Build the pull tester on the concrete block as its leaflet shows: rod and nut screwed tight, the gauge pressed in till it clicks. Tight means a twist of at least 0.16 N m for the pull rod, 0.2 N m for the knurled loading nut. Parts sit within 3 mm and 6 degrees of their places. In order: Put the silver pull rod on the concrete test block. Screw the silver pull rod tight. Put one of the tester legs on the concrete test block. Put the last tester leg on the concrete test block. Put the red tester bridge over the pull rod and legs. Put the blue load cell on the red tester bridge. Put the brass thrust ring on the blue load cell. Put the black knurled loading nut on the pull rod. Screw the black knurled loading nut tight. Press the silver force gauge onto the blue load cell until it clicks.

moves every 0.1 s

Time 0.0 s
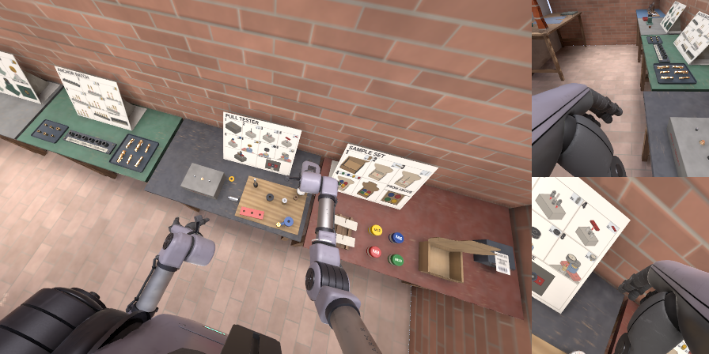C569 R546711334501600500532500595096t515488623i526605624m505606625r484606622l460602603e541643231 L429691279504586551600493504096t515512623i526395624m505394625r484394622l460398603e411637184 E518569

hold
R510504492499501499500
R527510480499503496500
R543516467498504493500
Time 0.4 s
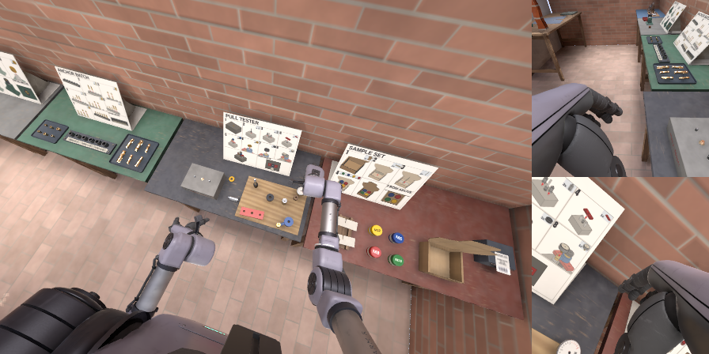C569 R553714328505600499534500594096t515488623i526605624m505606625r484606622l460602603e542644228 L429691279504586551600493504096t515512623i526395624m505394625r484394622l460398603e411637184 E518569

R550518460497504492500
R553516455497503491500
R556514449497503490500
R557510444496503488500
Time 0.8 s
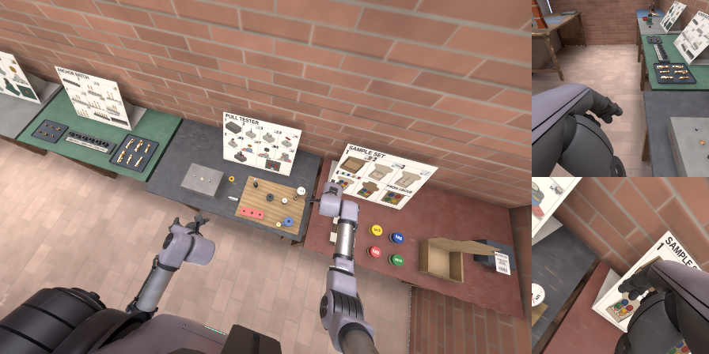C569 R572720312515599495538499593096t515488623i526605624m505606625r484606622l460602603e550650213 L429691279504586551600493504096t515512623i526395624m505394625r484394622l460398603e411637184 E518569

R558506440496502487500
R555500439496500487500
R551496437495499486500
R545490440495497486500
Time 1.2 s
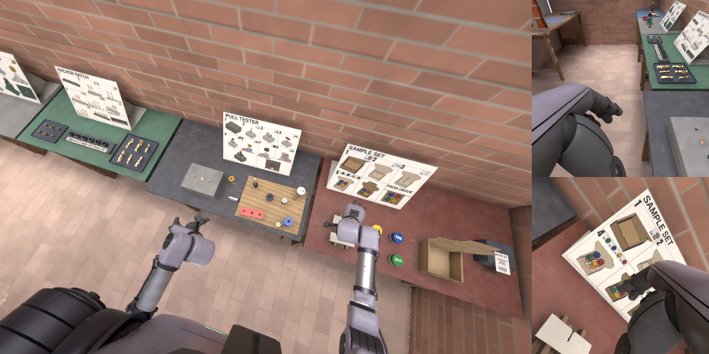C569 R596720286533594489538497592096t515488623i526605624m505606625r484606622l460602603e561651191 L429691279504586551600493504096t515512623i526395624m505394625r484394622l460398603e411637184 E518569

R540485443495496486500
R533481447495494487500
R526478451495493488500
R519476454495492489500
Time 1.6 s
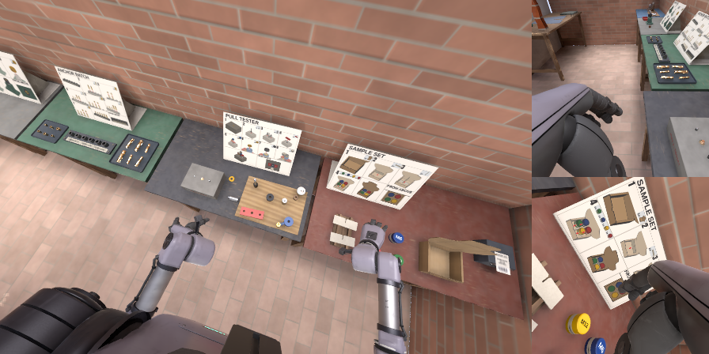C569 R611711261553584487528497596096t515488623i526605624m505606625r484606622l460602603e572646169 L429691279504586551600493504096t515512623i526395624m505394625r484394622l460398603e411637184 E518569

R513475460495491490500
R507474465495490490500
R502475470495490492500
R497477475496490493500
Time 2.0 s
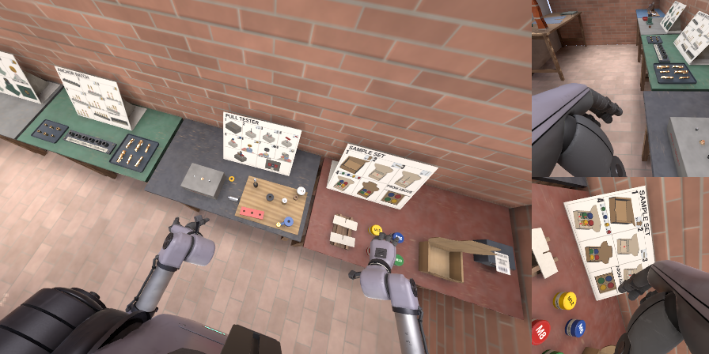C569 R614700248565576490514501599096t515488623i526605624m505606625r484606622l460602603e581635153 L429691279504586551600493504096t515512623i526395624m505394625r484394622l460398603e411637184 E518569

R494479478496490494500
R492482482496490496500
R491484486497491497500
R493489491498494498500
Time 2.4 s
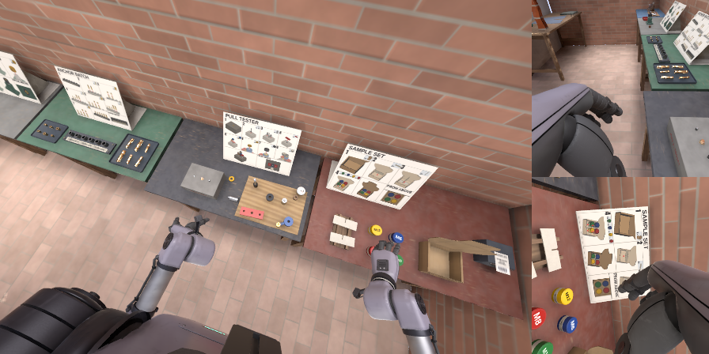C569 R611692241570571496501504600096t515488623i526605624m505606625r484606622l460602603e589625144 L429691279504586551600493504096t515512623i526395624m505394625r484394622l460398603e411637184 E518569

hold
R499499499
hold
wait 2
B500500501
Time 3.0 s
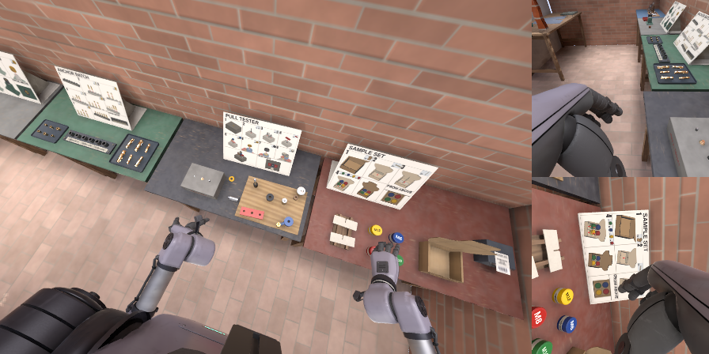C569 R610692240570571497500505600096t515488623i526605624m505606625r484606622l460602603e590623143 L429691279504586551600493504096t515512623i526395624m505394625r484394622l460398603e411637184 E518569

B501503506
B502508515
B503515526
B504521537
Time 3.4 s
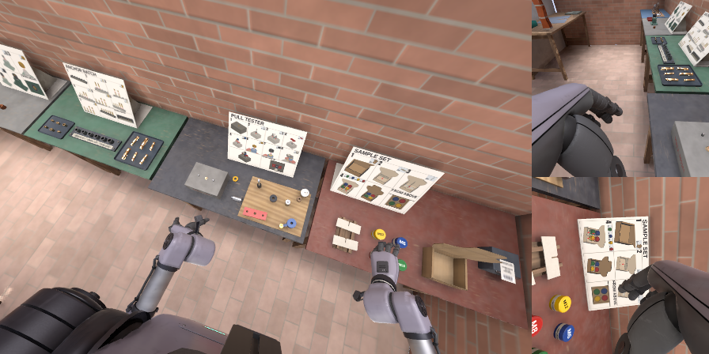C569 R610695243570571497499505600096t515488623i526605624m505606625r484606622l460602603e590626146 L429694280504586552600493505096t515512623i526395624m505394625r484394622l460398603e412641185 E518569

B505526546
B506530554
B506535562
B507539570
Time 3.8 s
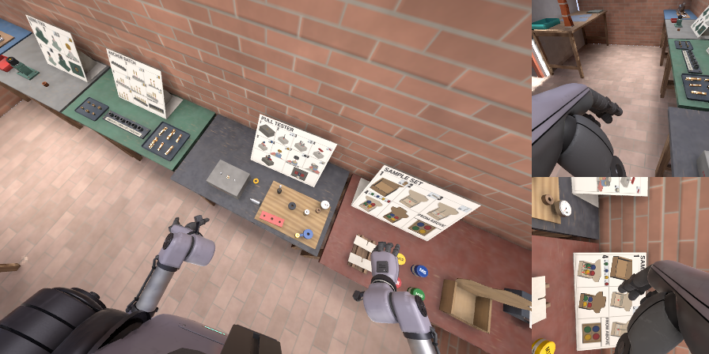C568 R605689249570571498498505600096t515488623i526605624m505606625r484606622l460602603e585621151 L423688284503586552600493506096t515512623i526395624m505394625r484394622l460398603e407635190 E518569

B507542576
B508544581
B507546583
B507547584
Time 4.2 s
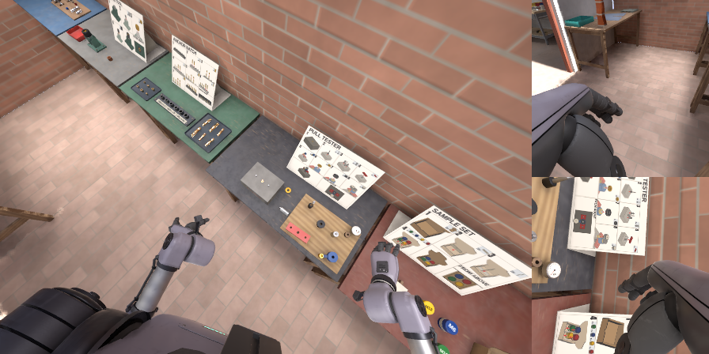C569 R605696242570571498497505600096t515488623i526605624m505606625r484606622l460602603e587628145 L423695275503586552599493507096t515512623i526395624m505394625r484394622l460398603e408642181 E518569

B507547584
B508546582
B508546583
B507544579
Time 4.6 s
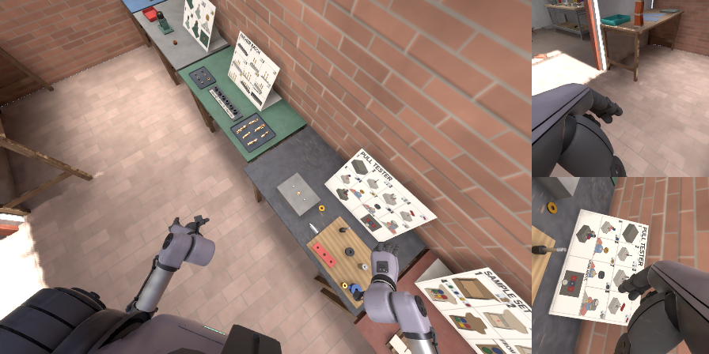C569 R601691247570571499496505600096t515488623i526605624m505606625r484606622l460602603e584623149 L419690278502586552599493508096t515512623i526395624m505394625r484394622l460398603e405637183 E518569

B506540573
B506536565
B506532559
B506527549
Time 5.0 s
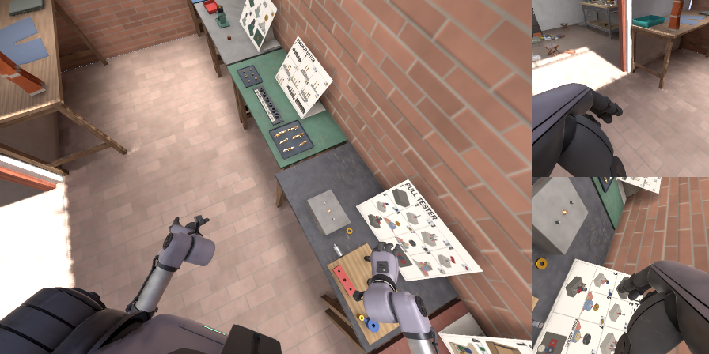C569 R607693242570571496500505600096t515488623i526605624m505606625r484606622l460602603e586624148 L426692281504586551600493504096t515512623i526395624m505394625r484394622l460398603e407638185 E518569

B505522541
B504517531
B502511520
B501505509
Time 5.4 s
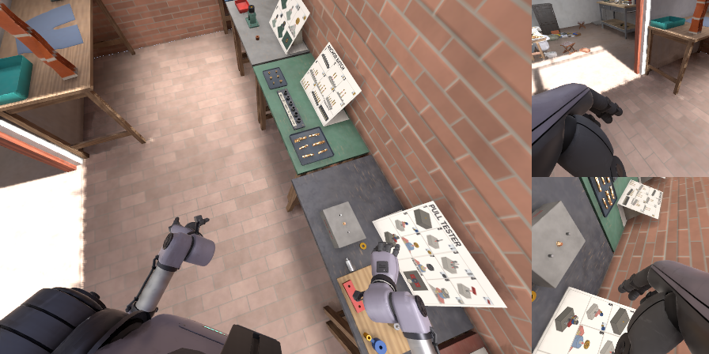C569 R607689241570571497499505600096t515488623i526605624m505606625r484606622l460602603e588621144 L426688278504586552600493505096t515512623i526395624m505394625r484394622l460398603e409635184 E518569

hold
hold
hold
hold
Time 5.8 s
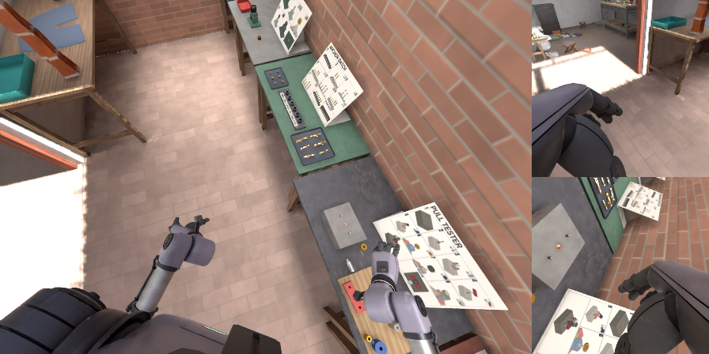C569 R608689241570571497499505600096t515488623i526605624m505606625r484606622l460602603e588621143 L427688278504586551600493504096t515512623i526395624m505394625r484394622l460398603e410635184 E518569

hold
R500499501501500500500
R502497504503500500500
R503495509507499499500
R505491515512499498500
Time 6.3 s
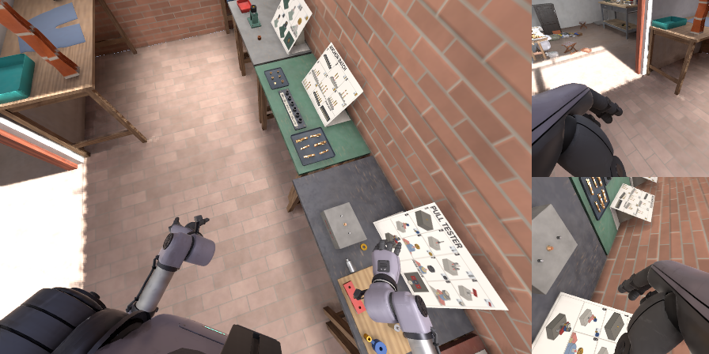C569 R609688243571571502499498600096t515488623i526605624m505606625r484606622l460602603e588621143 L427688278504586551600493504096t515512623i526395624m505394625r484394622l460398603e410635184 E518569

R505487520516498499500
R504483525519495499500
R501480528522492500500
R496478529523490502500
